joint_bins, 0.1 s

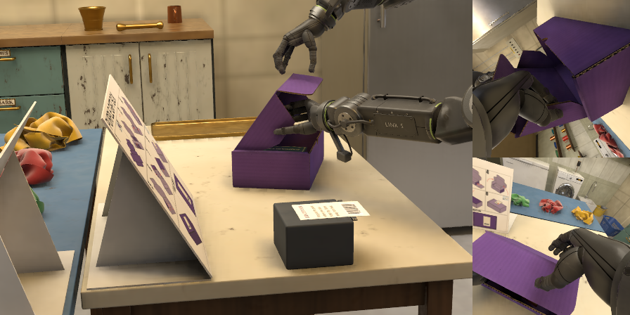R joints 63 41 -79 117 38 -64 87, 501 -33 233, -2 40 -91, 100 1 -2, 55, tips 12 5 105, 18 73 105, 4 72 105, -10 73 102, -23 75 92. L joints 1 32 -33 104 43 -7 -98, 512 108 125, 97 1 -24, -1 100 0, 0, tips 14 -24 104, 18 -35 103, 4 -34 102, -10 -38 103, -23 -40 92. Torso joints 765. Base. Camera 214 1699 497, 23 -94 -26, -97 -23 -3

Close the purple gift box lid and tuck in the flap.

125 128 127 126 125 130 128 173 128 128 128 128 128 128 128 128 128 128 128 128 128 128 128 128 128 128 128 128 128 128 0 126 133 130 129 126 129 128 126 129 128 128 128 128 128 128 128 128 128 128
